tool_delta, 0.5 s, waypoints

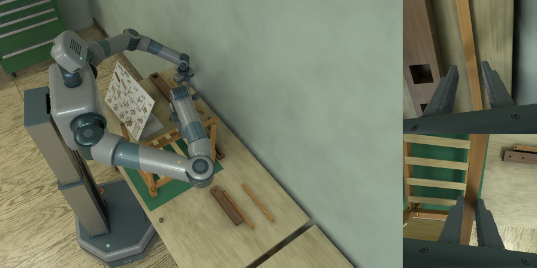R -66 1269 950, 1 100 -1, 52 -1 -85, 19. L -84 1642 1585, 0 100 -1, 80 0 60, 40. Base. Camera 2448, 1 80 60, 100 -2 0

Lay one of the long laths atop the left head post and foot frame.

R496493510500500495481 L501504503499500500500 B500500500
